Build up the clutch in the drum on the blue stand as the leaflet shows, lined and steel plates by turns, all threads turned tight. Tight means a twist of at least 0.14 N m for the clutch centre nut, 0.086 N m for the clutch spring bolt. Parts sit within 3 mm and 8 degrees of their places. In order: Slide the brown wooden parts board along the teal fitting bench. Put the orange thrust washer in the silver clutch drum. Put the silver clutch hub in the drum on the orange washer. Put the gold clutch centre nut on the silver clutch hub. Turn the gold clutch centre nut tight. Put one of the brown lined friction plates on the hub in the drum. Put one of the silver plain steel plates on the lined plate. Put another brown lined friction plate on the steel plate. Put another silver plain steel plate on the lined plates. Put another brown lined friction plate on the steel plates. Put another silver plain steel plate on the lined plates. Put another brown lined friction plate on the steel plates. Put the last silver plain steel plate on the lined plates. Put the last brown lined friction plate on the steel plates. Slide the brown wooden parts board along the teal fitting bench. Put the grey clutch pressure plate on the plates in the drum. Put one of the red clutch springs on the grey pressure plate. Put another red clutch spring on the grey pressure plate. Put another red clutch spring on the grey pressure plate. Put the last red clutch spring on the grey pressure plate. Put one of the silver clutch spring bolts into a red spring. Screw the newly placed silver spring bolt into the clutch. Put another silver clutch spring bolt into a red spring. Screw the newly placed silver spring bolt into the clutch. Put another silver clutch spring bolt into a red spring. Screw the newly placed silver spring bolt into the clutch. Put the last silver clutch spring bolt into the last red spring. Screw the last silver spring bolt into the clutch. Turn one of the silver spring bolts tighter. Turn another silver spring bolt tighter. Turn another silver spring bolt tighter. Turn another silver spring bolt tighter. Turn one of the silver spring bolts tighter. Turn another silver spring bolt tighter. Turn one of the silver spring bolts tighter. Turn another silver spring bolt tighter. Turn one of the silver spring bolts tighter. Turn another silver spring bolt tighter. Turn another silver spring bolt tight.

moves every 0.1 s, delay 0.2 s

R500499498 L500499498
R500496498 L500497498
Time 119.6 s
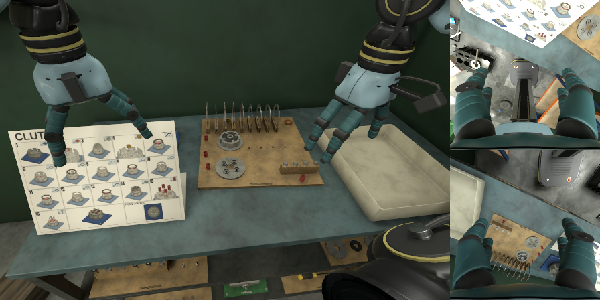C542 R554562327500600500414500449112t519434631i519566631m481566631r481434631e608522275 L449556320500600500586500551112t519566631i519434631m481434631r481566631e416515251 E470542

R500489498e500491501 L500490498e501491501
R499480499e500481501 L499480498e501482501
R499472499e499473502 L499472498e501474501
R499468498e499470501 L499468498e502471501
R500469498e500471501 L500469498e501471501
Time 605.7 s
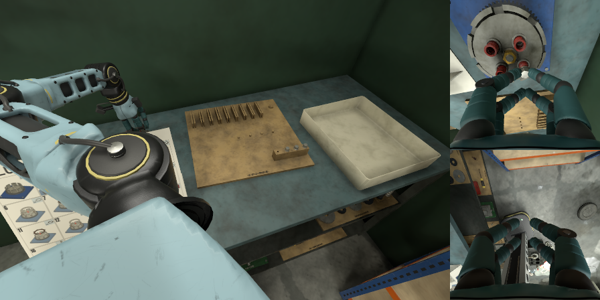C549 R615591227500600500525500403015t519484631i519515631m481516631r481484631e597549154 L424630392518598510505489599007t519511630i519488630m481496628r481506628e411554313 E558549

Re500499499 L492499491500583500500t500482491i500526486m500520488r500481488e512507520
L490499492500583500500
L489499495500584500500i500525487r500481489
L489499497500584500500m500519488
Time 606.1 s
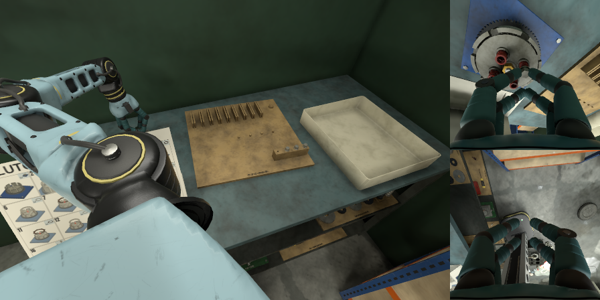C549 R616590227500600500525500403015t519484631i519515631m481516631r481484631e597549153 L422629389519598492580489559007t519512630i519488630m481496628r481506628e414556319 E558549

L489499499500584500500t500483491e513499518
L489499501500583500500
L490499504500583500500
L491499506500583500500
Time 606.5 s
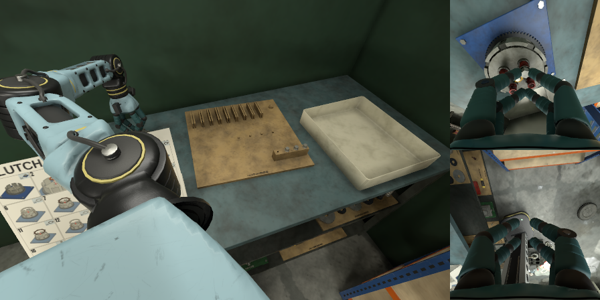C549 R615590226500600500525500403015t519484631i519515631m481516631r481484631e597549153 L418629388506598480596489474007t519512630i519488630m481496628r481506628e418556325 E558549

L493499507500582500500t500481491i500527485m500521487r500480488e502496503
L496499508500577500500t500485493i500521489m500516490r500484491e499498500
L497499506499558500500t500495498i500507497m500506497r500494497
L498499503500536500500t500501500i500499500m500499500r500501500
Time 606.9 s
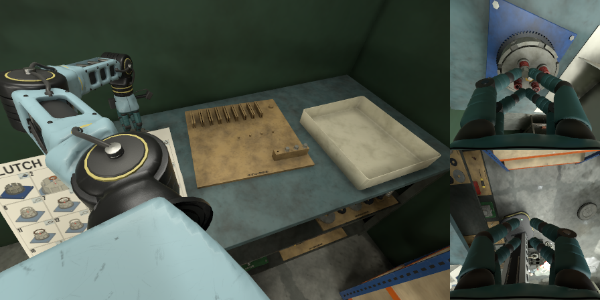C549 R615590226500600500525500403015t519484631i519515631m481516631r481484631e597549153 L416630391489598483542489410007t519512630i519488630m481496628r481506628e419554326 E558549

Lt500503500i500497500m500497500r500503500
Lt500505500i500496500m500495500r500505500
L500500499500502500500
Lt500502500
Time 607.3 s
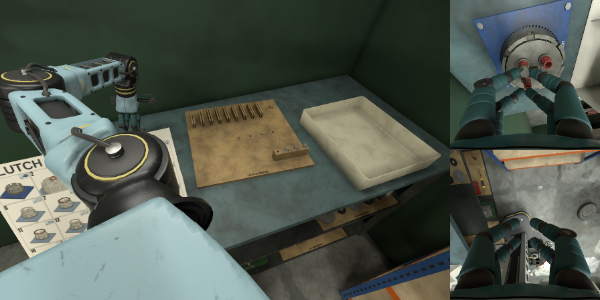C549 R615591227500600500525500403015t519484631i519515631m481516631r481484631e597549153 L415629392484598487512489401015t519516630i519484631m481492628r481510628e418554326 E558549

L500499499m500496501r500503501
Li500499500m500494501r500504501
L500497499t500501500m500493502r500505502
L502488498t500501501m500494502r500505502
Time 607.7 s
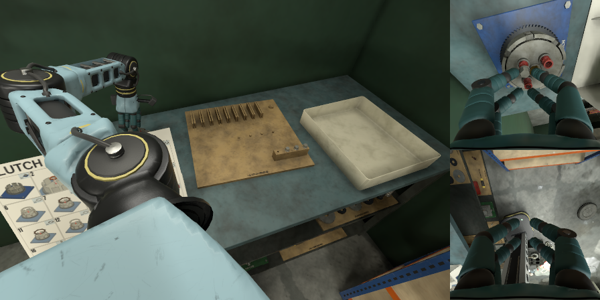C549 R616591227500600500525500403015t519484631i519515631m481516631r481484631e597549153 L416630392484598487512489401018t519517630i519483631m481488629r481513629e419554326 E558549

L508479498500501500500i500499501
L527479497501503500500r500503501
L549485495501504500500i500499500m500498500
L568494494502506500500m500499500e503499505
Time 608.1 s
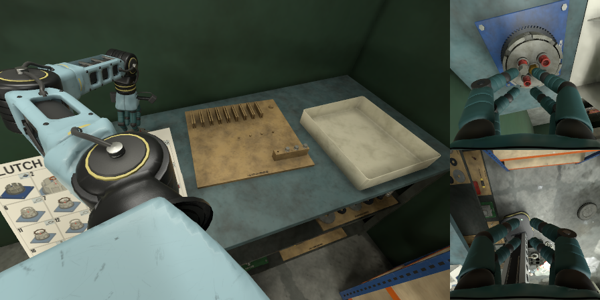C549 R616590227500600500525500403015t519484631i519515631m481516631r481484631e597549153 L418625392484598487511489401020t519518631i519482631m481483631r481517631e418553325 E558549

L579500493502507499500e510502511
L584503493502507499500e514504517
L586504493502507499500e519503522
L587505493502508499500e525503526
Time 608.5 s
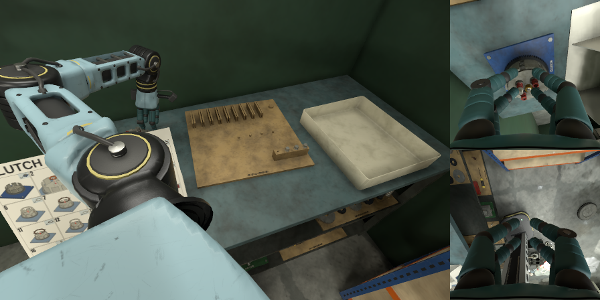C549 R615591227500600500525500403015t519484631i519515631m481516631r481484631e597549154 L443625391482598491504491400020t519518631i519482631m481482631r481518631e420552328 E558549

L588505492502508499500
L588505492502508499500
L588505491502508499500
L587506491502508499500
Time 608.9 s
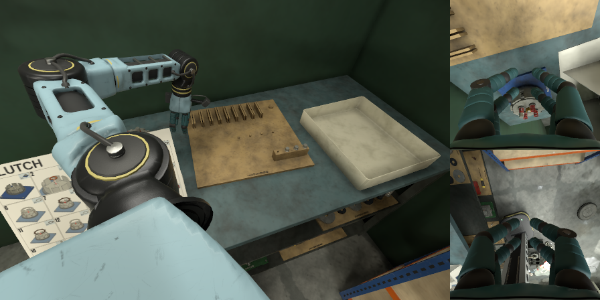C549 R615591227500600500525500403015t519484631i519515631m481516631r481484631e597549153 L467626389482598494496493400020t519518631i519481631m481482631r481518631e428553336 E558549

L587505490502508499500
L587505490502508499500
L587505490502508499500
L587505489502508499500
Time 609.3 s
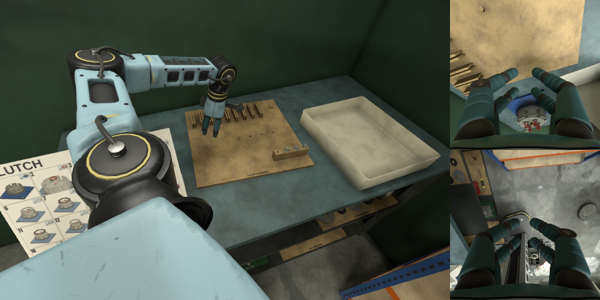C549 R615591226501600500525500403015t519484631i519515631m481516631r481484631e596549153 L494628387481598498488495401020t519518631i519481631m481482631r481518631e443554346 E558549

L586505489502508499500e569503517
L586506488503508499500
L585505489503508499500
L580504490503507500500
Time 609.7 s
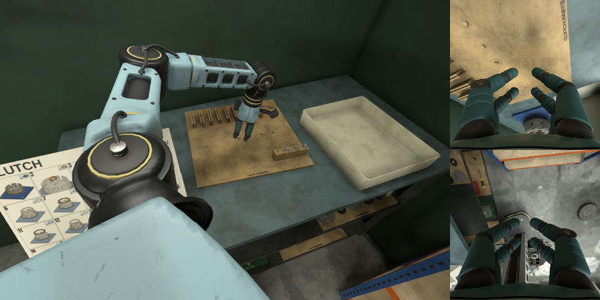C549 R615591226501600500525500403015t519484631i519515631m481516631r481484631e596549153 L520630384481598501479497402020t519518631i519481631m481482631r481518631e464555352 E558549

L572504491503506500500
L561503492502506500500
L549502493502505499500
L531501495
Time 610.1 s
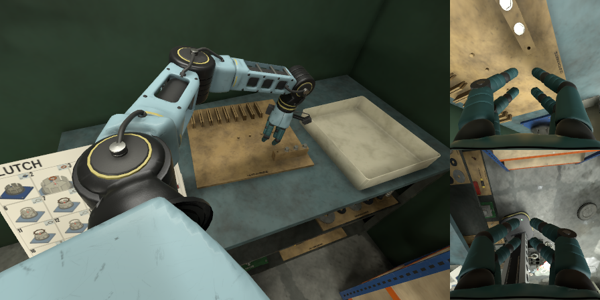C549 R615591226500600500525500403015t519484631i519515631m481516631r481484631e596549153 L546632382481598504472499404020t519518631i519481631m481482631r481518631e485557351 E558549

L516500497
hold
L501500500
hold
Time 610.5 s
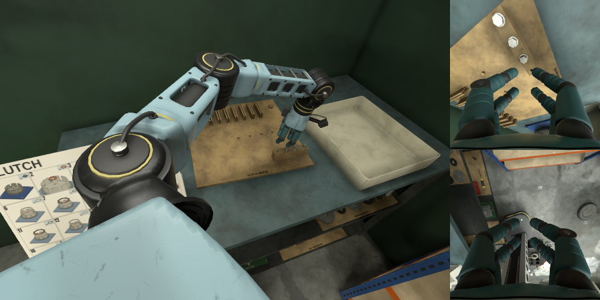C549 R615591226500600500525500403015t519484631i519515631m481516631r481484631e596549153 L552632381482598505470500405020t519518631i519481631m481482631r481518631e493558349 E558549

hold
L499507500
L500514500500499500500
L499519501
L499521501
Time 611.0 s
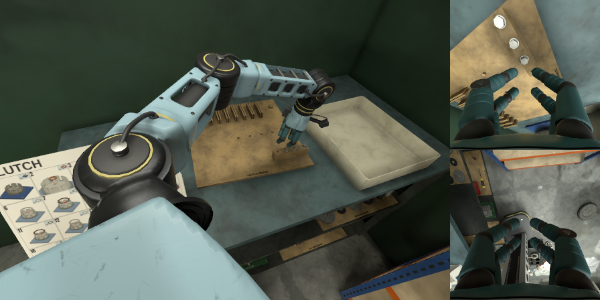C549 R615591226500600500525500403015t519484631i519515631m481516631r481484631e596549153 L552633381482598506470500405020t519518631i519481631m481482631r481518631e494559349 E558549

L499520500
L499517499
L499511499
L499506499
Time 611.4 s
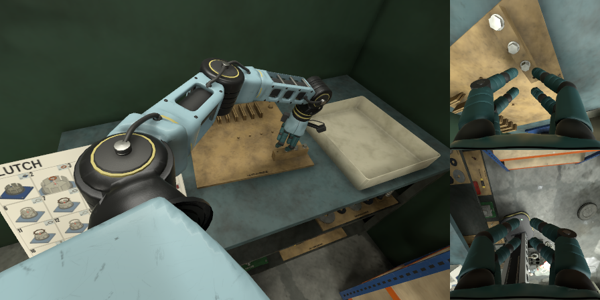C549 R615591226500600500525500403015t519484631i519515631m481516631r481484631e596549153 L552640381482598505471499404020t519518631i519481631m481482631r481518631e496562348 E558549

hold
hold
hold
Lt500494499i500504500m500504500r500495500
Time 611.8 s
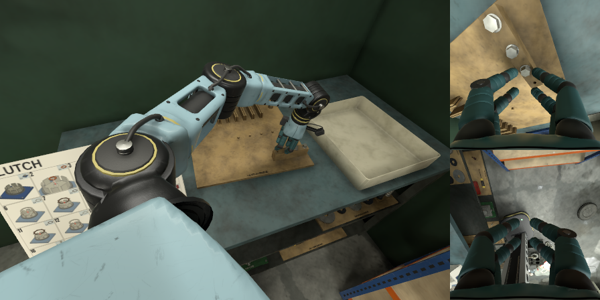C549 R615591226500600500525500403015t519484631i519515631m481516631r481484631e596549153 L552642381482598505471500404020t519518631i519481631m481482631r481518631e496563348 E558549

hold
Lt500495500i500504500
Lt500496500i500504500m500504500r500495500
Lt500496500i500504500m500504500r500495500
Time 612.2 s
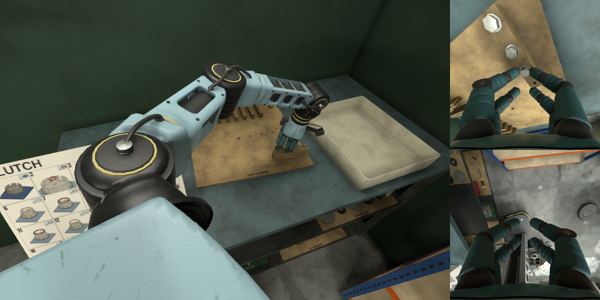C549 R615591226500600500525500403015t519484631i519515631m481516631r481484631e596549153 L552642381482598505471500404012t519513631i519485631m481485631r481514631e496563348 E558549

Lt499500500i500499500m500504500r500495500
Lm500504500r500495500
Lm500504500r500495500
Lm500504500r500495500
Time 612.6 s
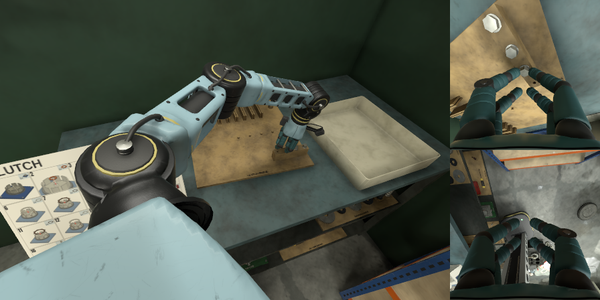C549 R615591226500600500525500403015t519484631i519515631m481516631r481484631e596549153 L552642381482598505471500404012t518513631i519485631m481489631r481509631e496563348 E558549

Lm500504500
Lm500504500
Lt500495498i500507498m500506497r500493497
Lt500486494i500521491m500519489r500480488
Lt500478488i500532482m500530479r500469478
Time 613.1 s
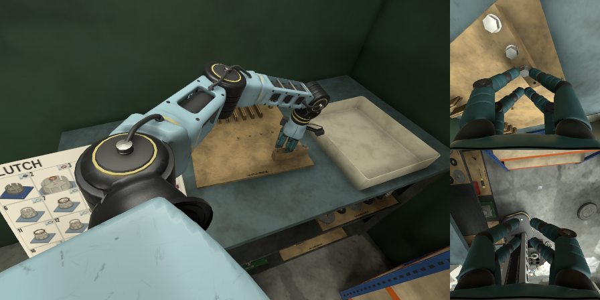C549 R615591226500600500525500403015t519484631i519515631m481516631r481484631e596549153 L552642381482598505471500404013t518513631i519484631m481492631r481506632e496563348 E558549

Lt500477487i500533479m500532477r500467475
Lt500480490i500529483m500529481r500470479
Lt500486494i500521490m500521488r500478487
Lt500491497i500514494m500514493r500485492
hold
Lt500490496
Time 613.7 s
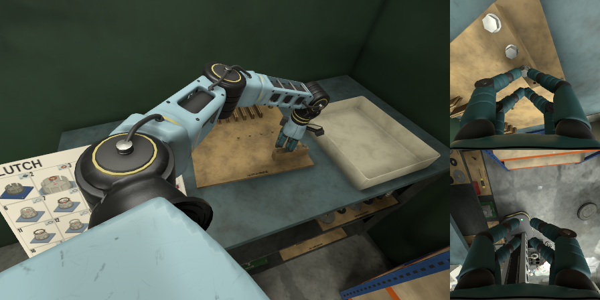C549 R615591226500600500525500403015t519484631i519515631m481516631r481484631e596549153 L552642381482598505471500404007t518511630i519487630m481494630r481504630e496563348 E558549

Lm500515492
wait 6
L498488500
L498474500501499500500
L497455500501497500500
L493441500502493499500t500489495i500517492m500517491r500482490
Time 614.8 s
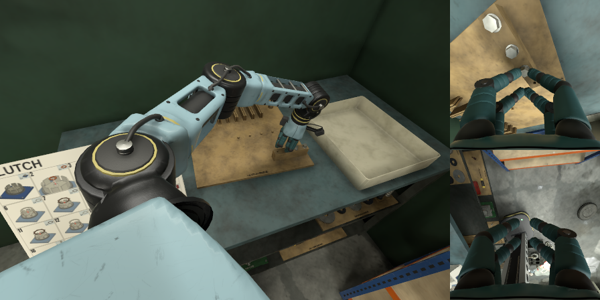C549 R615591226500600500525500403015t519484631i519515631m481516631r481484631e596549153 L552641381482598505471500404008t518511630i519487630m481494630r481504631e495562348 E558549

L484436501503482499500t500486493i500520490m500520488r500479487
L473439502505470498500t500484492i500524488m500523486r500476485
L463455505508457498500t501482491i500527485m500526483r500473482
Re501500503 L455471507509448497500t501480490i500530482m500529480r500470479e458487506
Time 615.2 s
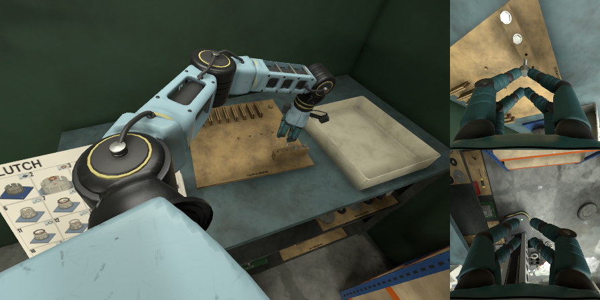C549 R615591226500600500525500403015t519484631i519515631m481516631r481484631e596549153 L550624382482598506481503402007t518511630i519487630m481494630r481504631e487554351 E558549

L451486510510442497500t500478488i500533479m500531477r500468475e458492504
L450494511511439496500
L450498512511439496500t500479488
L450499512511439496500r500468476
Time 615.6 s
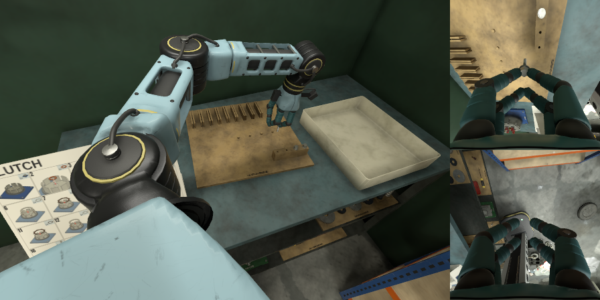C549 R615591226500600500525500403015t519484631i519515631m481516631r481484631e596549153 L537615384483598507534512407006t519510630i519487630m481494630r481504630e473551353 E558549

L450499513511439496500
L450499512511439496500
L449499512511439496500
L450499511511439496500
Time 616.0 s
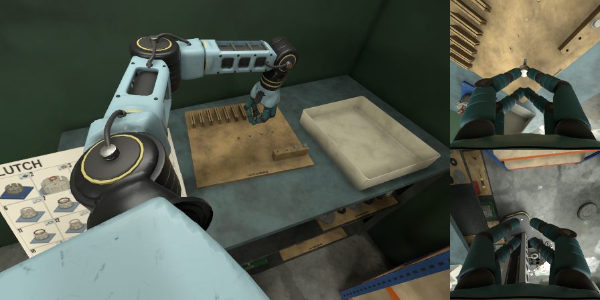C549 R615591226500600500525500403015t519484631i519515631m481516631r481484631e596549153 L522615388483598507584518448006t519510630i519487630m481494630r481504630e460552352 E558549

L450499510511439495500
L450499509511439495500
L449499508511439495500
L449499507511440495500
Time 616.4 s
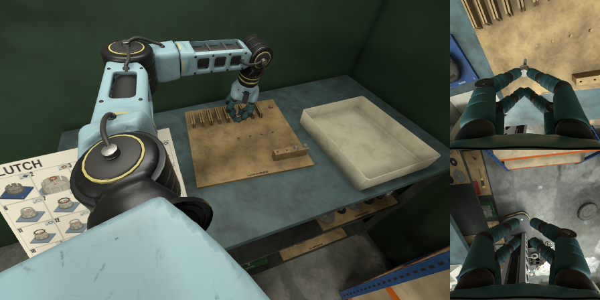C549 R615591226500600500525500403015t519484631i519515631m481516631r481484631e596549153 L506615392483598507598516512006t519510630i519487630m481494630r481504630e448552348 E558549

L449499505511440495500
L448499502511440495500
Re501500501 L448499501510439495500e468505480
L448499499510439495500e470507478
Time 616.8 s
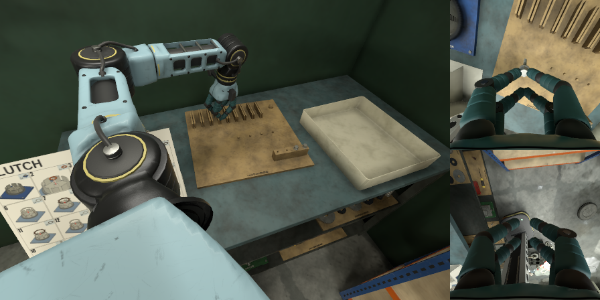C549 R615591226500600500525500403015t519484631i519515631m481516631r481484631e596549153 L491615395484598508571506570006t519510630i519487630m481494630r481504630e437553343 E558549

L448500497510439495500
L448500495510439495500
L447500493510439495500
L447499491511439494500e472507471
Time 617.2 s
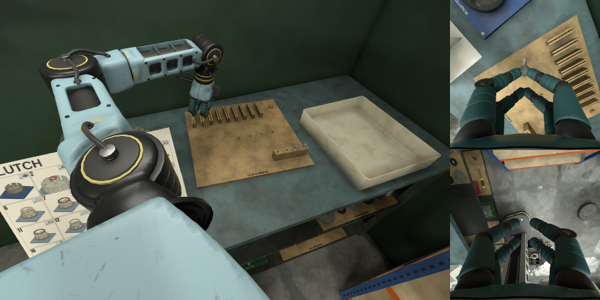C549 R615591226500600500525500403015t519484631i519515631m481516631r481484631e597548153 L475614395484598509514493599006t519510630i519487630m481494630r481504630e427554336 E558549

L446499490511439494500e472507468
L446499489511439494500e474509467
L446499488510440494500t499480489i501533478e477507468
L446499487510440494500e479509467
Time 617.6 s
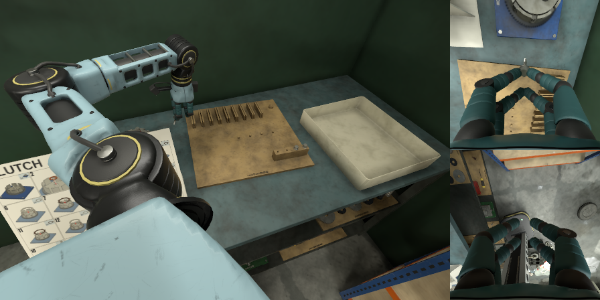C549 R615591226500600500525500403015t519484631i519515631m481516631r481484631e597548153 L459615393484598510450484585006t519510630i519487630m481494630r481504630e419557326 E558549

L446499486510440494500e481508467
L446500486510439494500e483511466
L445500486510439494500
L445500486510439494500
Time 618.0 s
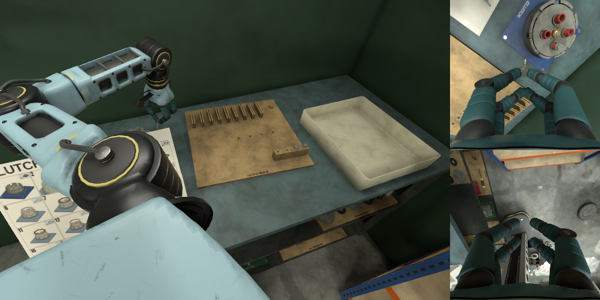C549 R615591227500600500525500403015t519484631i519515631m481516631r481484631e597548153 L442614389485598510409482536006t518510630i519487630m481494630r481504630e412559315 E558549

L446499487510440493500e490511471
L448499488509441493500e492511473
L450499489509444494500e495512479
L454501491508448494500e497512483
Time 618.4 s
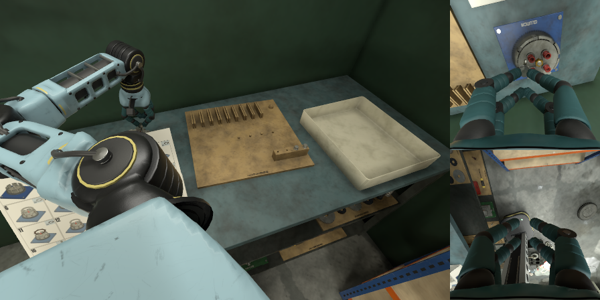C549 R616591227500600500525500403015t519484631i519515631m481516631r481484631e597549154 L425615385485598511405488471006t518510630i519487630m481494630r481504630e409563306 E558549

L465507494507460496500
L476513496505472497500
L486513497
L494508498t501482491i501530481m500528481r500471479
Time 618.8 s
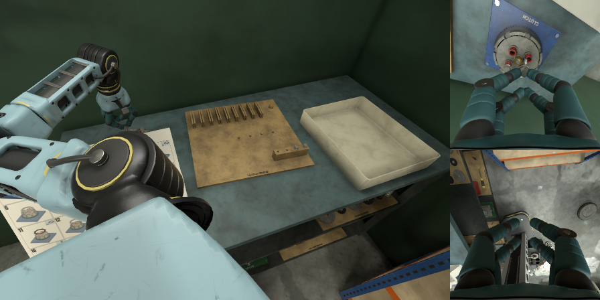C549 R616591227500600500525500403015t519484631i519515631m481516631r481484631e597549154 L412616383485598511432498427006t518510630i519487630m481494630r481504630e408566301 E558549

Lt501488495i501523488m500521488r500478487
Lt501492498i501516493m500514493r500485492
Lt500492497i501516492
Li501516492
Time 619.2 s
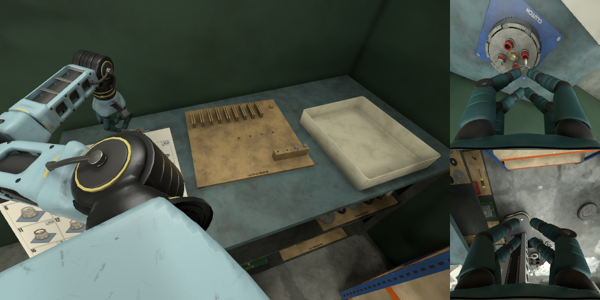C549 R616591227500600500525500403015t519484631i519515631m481516631r481484631e597548154 L410618383485598511439500421007t519511630i519487630m481494630r481504631e408567301 E558549

Lt500490496i501516493
hold
L499500499
L500501499499499501500
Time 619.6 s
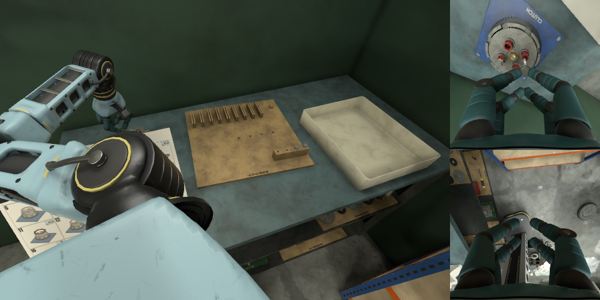C549 R616591227500600500525500403015t519484631i519515631m481516631r481484631e597548154 L410618383485598511439500421007t518511631i519488630m481494630r481504631e408567301 E558549

L500502499498499502500
L500504499
L500505499
L500506499
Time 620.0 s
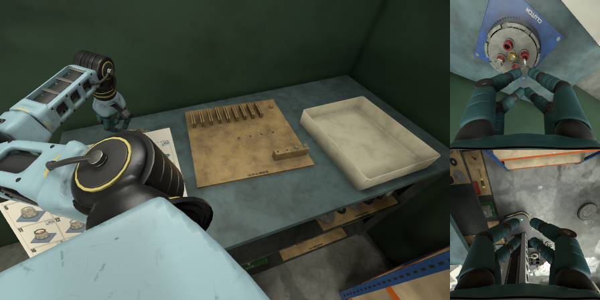C549 R616591227500600500525500403015t519484631i519515631m481516631r481484631e597548154 L410619383483598510439498421008t519511631i519488630m481494630r481504631e408566302 E558549

L500506499i501515493
L500506499
L500507499
L500507498
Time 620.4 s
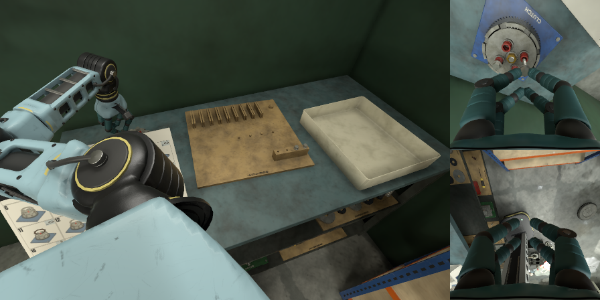C549 R616591227500600500525500403015t519484631i519515631m481516631r481484631e597548154 L410621383483598509439497421008t519511631i519488630m481494630r481504631e408566302 E558549

L500507498i501515493
L500506498i501515493
L500506499i501515493
L499506499i501515493
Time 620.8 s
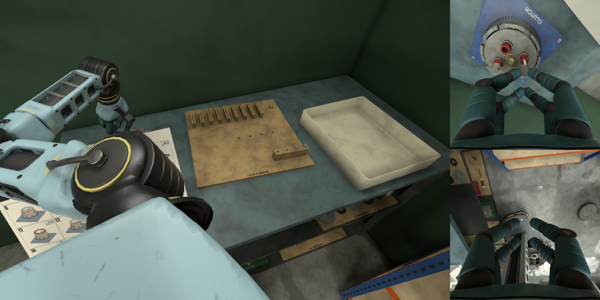C549 R616591227500600500525500403015t519484631i519515631m481516631r481484631e597548154 L410623383483598509439497421008t519511631i519488630m481494630r481504631e408567302 E558549

L499506499i501515493
L500507499i501515493
L500507499i502515493
L500506499i502515493
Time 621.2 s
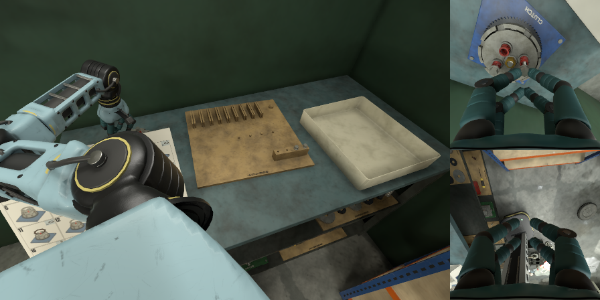C549 R616591227500600500525500403015t519484631i519515631m481516631r481484631e597548154 L410626383483598509439497421008t519511631i519488630m481494630r481504631e409567302 E558549

L499506499i502515493
L499506499i502515493
L500505499i502515493
L500503499i502515493
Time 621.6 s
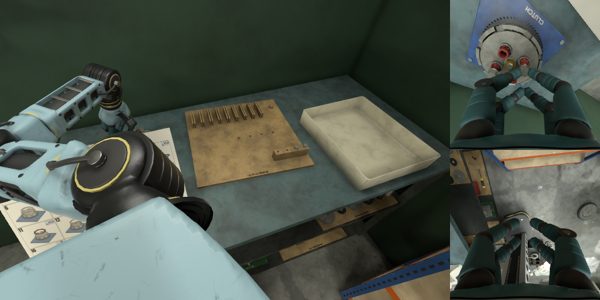C549 R616591227500600500525500403015t519484631i519515631m481516631r481484631e597548154 L410628383483598509439497421008t519511631i519488630m481494630r481504631e409568302 E558549

Lt500487494i502519491m500518490r500481489
L500499499t500484492i502523488m500523486r500476485
Lt500483491i502525486m500525484r500474483
Li502525486
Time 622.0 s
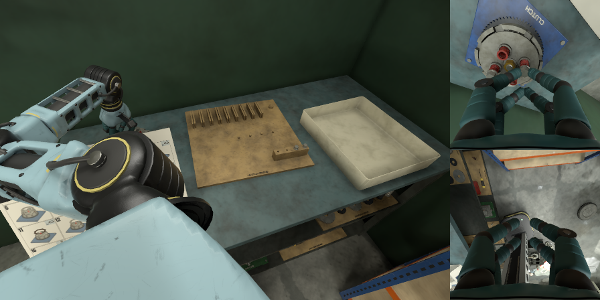C549 R616591227500600500525500403015t519484631i519515631m481516631r481484631e597549154 L410628383483598509439497420007t518511630i519488630m481494630r481504631e409568302 E558549

Lt500484492i502525486
Li502525486
Li502525486
L500499499500503500500t500486494i502522489m500521488r500478486
L502500500500522500500t500491496i502515493m500515492r500484491
L504500502500546500500i502515493e497497491
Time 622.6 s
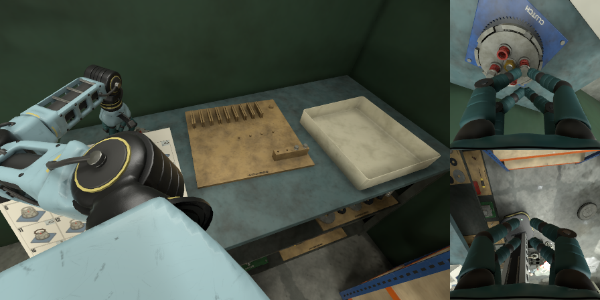C549 R616591227500600500525500403015t519484631i519515631m481516631r481484631e597548154 L410628383483598509439497421007t518511630i519488630m481494630r481504631e409568302 E558549

L507500503500567500500i502515493e496495489
L509499502500577500500t500488495i502519491m500518490r500481489e496495488
L510499500500582500500t500485493i502522489m500522487r500477486e497496491
L510499498500583500500t500483492i502525486m500525485r500474483e498497494
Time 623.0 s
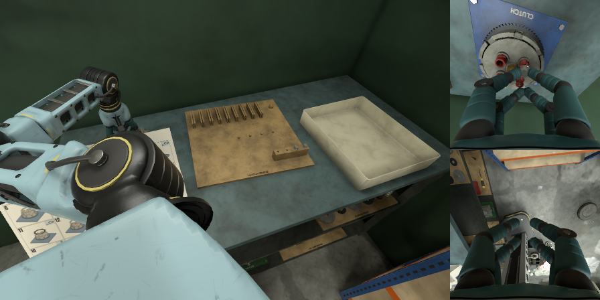C549 R616591227500600500525500403015t519484631i519515631m481516631r481484631e597548153 L412628384491598517406497466007t518511630i519487630m481494630r481504631e408566299 E558549

L510500496501584500500t500481490i502528483m500528481r500472480e499498497
L509500494501584500500t500479489i502531481m500530479r500469477e500498501
L507499492501584500500t500478488i502532480m500532478r500468476e501498505
L506499490500584500500i502532480e502498509
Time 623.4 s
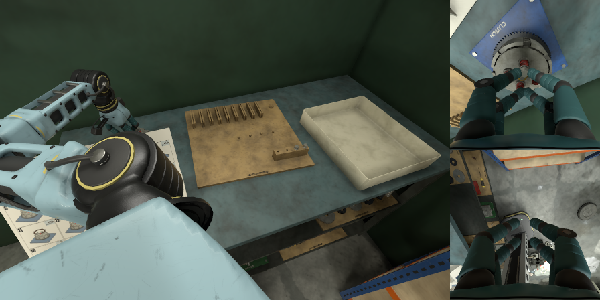C549 R616590227500600500525500403015t519484631i519515631m481516631r481484631e597548153 L416628384507598517414497551006t518511630i519488630m481494630r481504630e407565298 E558549

L503499489500584500500i502532480e503498514
L501499488500584500500i502532479m500531477e504498516
L499499488500584499500i502532479e505497518
L497500488500584499500i502532479e505494519
